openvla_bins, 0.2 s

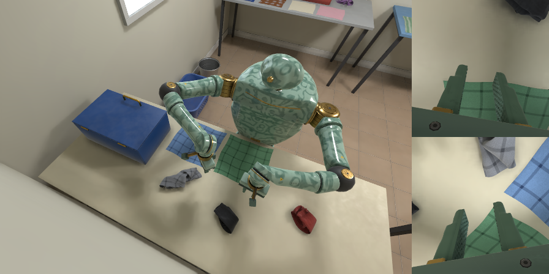R -6 142 890, -2 56 83, -40 -76 51, 32. L 194 249 848, -2 55 83, -86 -43 27, 32. Base. Camera 960, 1 -56 -83

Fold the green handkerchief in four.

128 128 128 128 128 128 74 128 129 128 128 128 128 75 116 130 128
